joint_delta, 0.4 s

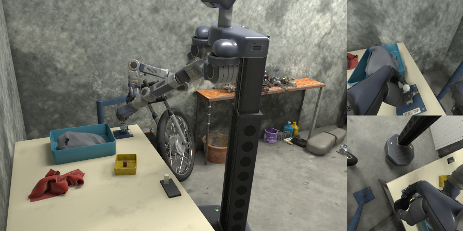R joints 61 42 -54 81 49 -103 -139, 476 -382 927, 50 -22 -84, -55 67 -50, 28, tips 16 25 124, 24 68 125, 6 68 124, -10 43 56, -22 42 51. L joints -76 74 121 46 36 15 -82, 514 -256 884, 17 -49 -86, -94 -34 0, 7, tips 15 -31 124, 15 -62 125, 7 -45 64, -10 -42 57, -22 -41 52. Torso joints 672. Base. Camera 401 1377 1602, -10 -91 -39, -99 10 3

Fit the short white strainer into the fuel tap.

R500500500500500500500485t503526491i498487496m500488495r500499500l501500500 L503486489484501505514493t500495499i500505499m500500500r500500499l501501500 B500500500
